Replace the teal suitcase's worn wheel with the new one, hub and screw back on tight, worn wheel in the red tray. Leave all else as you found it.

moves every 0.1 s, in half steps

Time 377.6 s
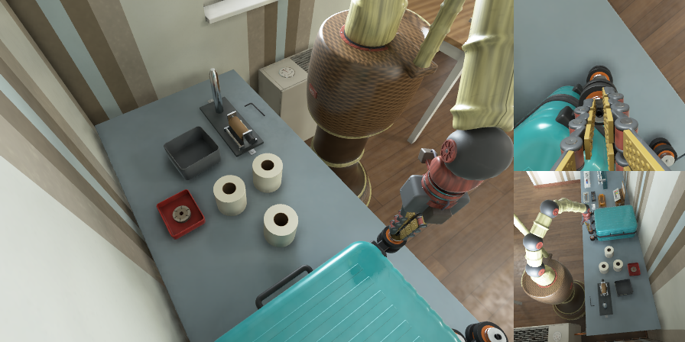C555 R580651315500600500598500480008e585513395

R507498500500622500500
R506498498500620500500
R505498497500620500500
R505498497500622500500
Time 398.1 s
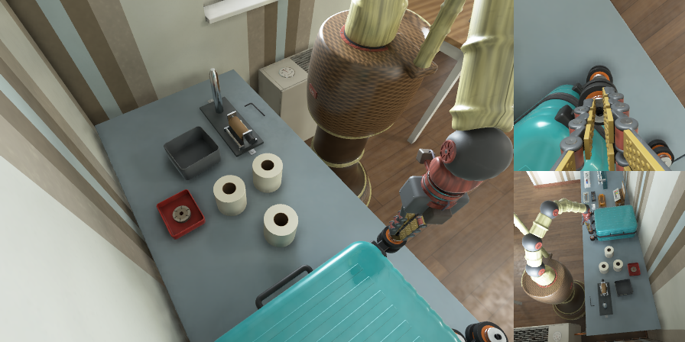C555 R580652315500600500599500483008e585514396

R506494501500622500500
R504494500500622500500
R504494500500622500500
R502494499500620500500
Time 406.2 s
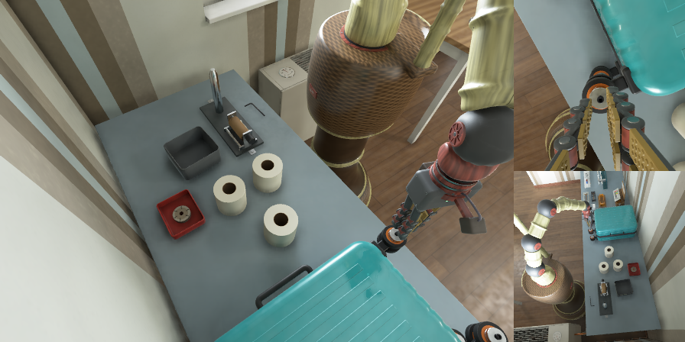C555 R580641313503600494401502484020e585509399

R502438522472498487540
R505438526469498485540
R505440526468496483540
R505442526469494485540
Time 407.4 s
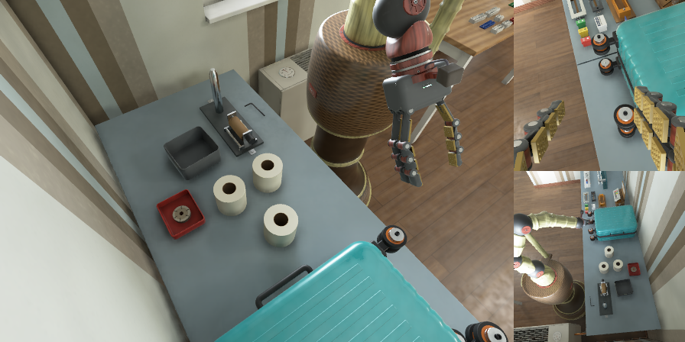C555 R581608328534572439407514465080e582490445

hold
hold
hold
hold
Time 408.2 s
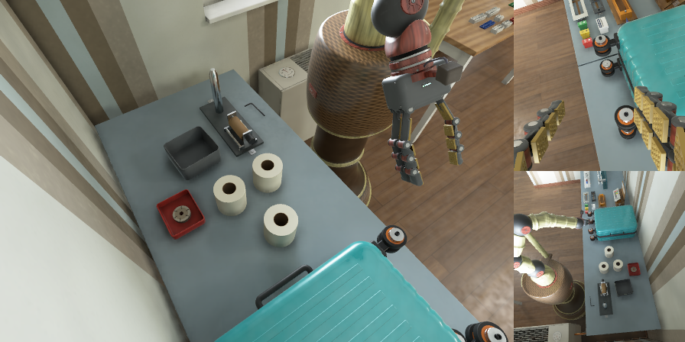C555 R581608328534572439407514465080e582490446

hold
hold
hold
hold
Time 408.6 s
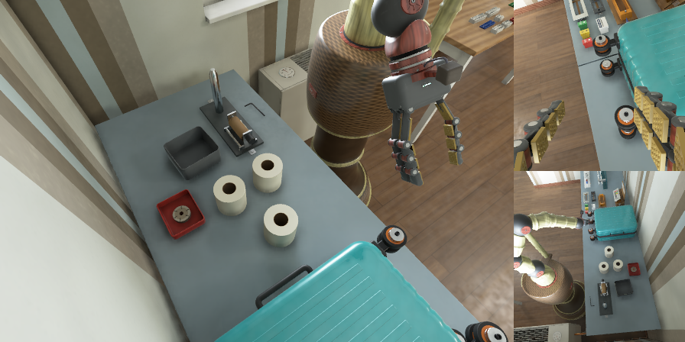C555 R581608328534572439407514465080e582490446

hold
hold
hold
hold
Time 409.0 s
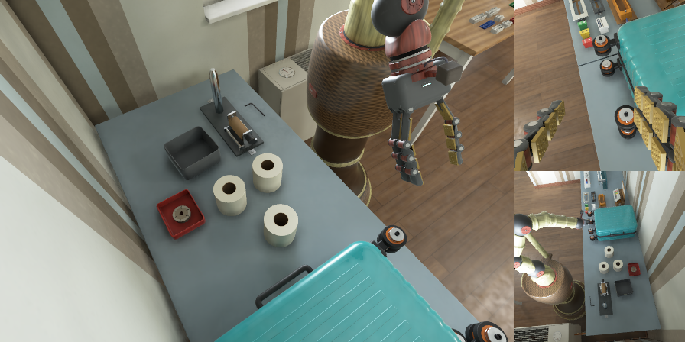C555 R581608328534572439407514465080e582490446

done
